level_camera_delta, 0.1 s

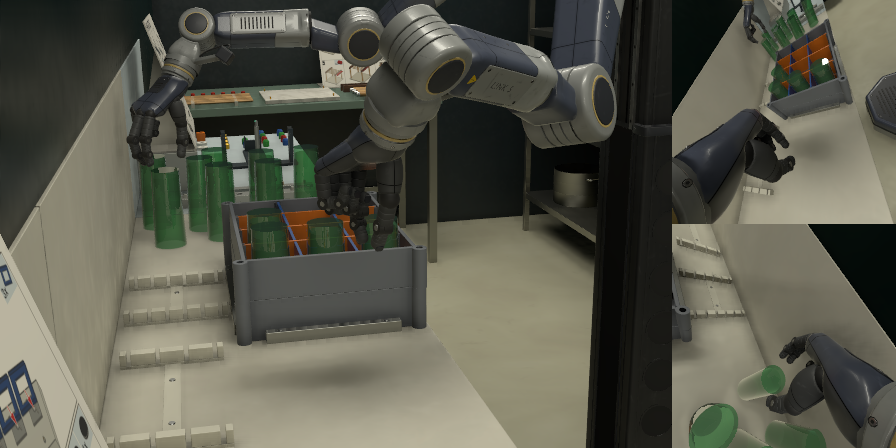R -317 307 1563, 0 100 0, -65 0 -76, 62, tips 15 9 125, 24 85 126, 6 85 125, -10 40 66, -21 40 59. L 28 283 945, 0 100 0, 57 0 -82, 5, tips 15 -32 124, 16 -61 125, 6 -43 74, -10 -40 66, -21 -39 60. Base. Camera 475, -1 27 96, 100 3 0

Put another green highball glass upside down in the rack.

R500503501500499500501t500500500i500499500m500500500r500500499l500500500 L500500500500500500499t500500500i499501500m500500500r500500500l500500500 B500500500
